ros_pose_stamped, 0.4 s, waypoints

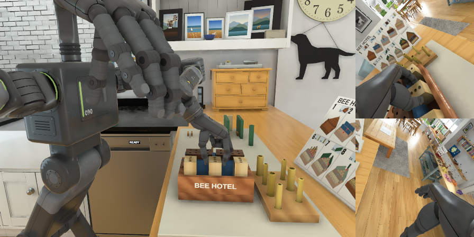R 456 -438 365, 0 0 -100, 97 -24 0, 96, tips 15 -12 123, 21 106 124, 4 106 125, -13 107 122, -28 104 102. L 478 -18 125, 1 4 -100, -98 -18 -2, 30, tips 16 -25 126, 22 -70 127, 3 -70 128, -10 -40 67, -21 -39 60. Base. Camera 595 -672 404, -32 92 -23, 95 32 -2
right_pose: {position: {x: 0.4564, y: -0.4377, z: 0.3654}, orientation: {x: -0.786, y: -0.618, z: 0.002, w: 0.000}}
right_gripper: {position: 0.0960}
right_thumb: {thumb_x: 0.0150, thumb_y: -0.0120, thumb_z: 0.1231}
right_index: {index_x: 0.0211, index_y: 0.1057, index_z: 0.1242}
right_middle: {middle_x: 0.0040, middle_y: 0.1063, middle_z: 0.1253}
right_ring: {ring_x: -0.0125, ring_y: 0.1067, ring_z: 0.1216}
right_little: {little_x: -0.0281, little_y: 0.1044, little_z: 0.1022}
left_pose: {position: {x: 0.4783, y: -0.0183, z: 0.1247}, orientation: {x: -0.769, y: 0.638, z: 0.007, w: 0.018}}
left_gripper: {position: 0.0296}
left_thumb: {thumb_x: 0.0161, thumb_y: -0.0253, thumb_z: 0.1260}
left_index: {index_x: 0.0217, index_y: -0.0702, index_z: 0.1271}
left_middle: {middle_x: 0.0031, middle_y: -0.0696, middle_z: 0.1283}
left_ring: {ring_x: -0.0099, ring_y: -0.0401, ring_z: 0.0665}
left_little: {little_x: -0.0210, little_y: -0.0393, little_z: 0.0598}
base: {forward: 0.0000, left: 0.0000, turn_left: 0.000}

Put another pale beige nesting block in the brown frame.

right_pose: {position: {x: 0.4567, y: -0.4379, z: 0.3652}, orientation: {x: -0.786, y: -0.618, z: 0.002, w: 0.000}}
left_pose: {position: {x: 0.4783, y: -0.0186, z: 0.1246}, orientation: {x: -0.769, y: 0.639, z: 0.007, w: 0.018}}
left_gripper: {position: 0.0340}
left_thumb: {thumb_x: 0.0164, thumb_y: -0.0232, thumb_z: 0.1261}
left_index: {index_x: 0.0213, index_y: -0.0733, index_z: 0.1269}
left_middle: {middle_x: 0.0030, middle_y: -0.0731, middle_z: 0.1285}
left_ring: {ring_x: -0.0099, ring_y: -0.0401, ring_z: 0.0667}
left_little: {little_x: -0.0215, little_y: -0.0394, little_z: 0.0598}
